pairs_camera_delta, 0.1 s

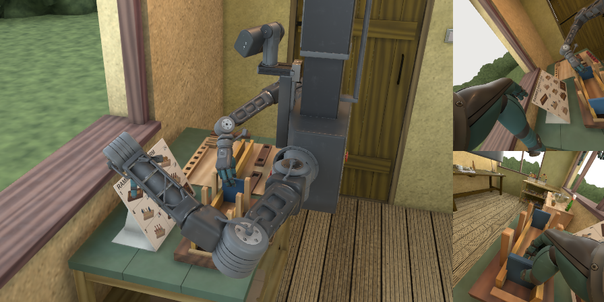R 26 120 1854, 28 89 36, -32 44 -84, 20, tips 15 29 125, 24 64 126, 7 64 125, -10 42 58. L -263 75 1306, -7 74 67, 22 67 -71, 96, tips 15 12 123, 21 -106 124, 4 -106 125, -13 -107 122. Base. Camera 1104, 0 -89 -46

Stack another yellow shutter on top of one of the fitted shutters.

R: position x=+0 y=+0 z=+0 grip=+2 thumb thumb_x=+0 thumb_y=-1 thumb_z=+0 index index_x=+0 index_y=+1 index_z=+0 middle middle_x=+0 middle_y=+1 middle_z=+0 ring ring_x=+0 ring_y=-2 ring_z=+6 | L: position x=+0 y=+0 z=+0 | base forward=+0 left=+0 turn_left=+0.0
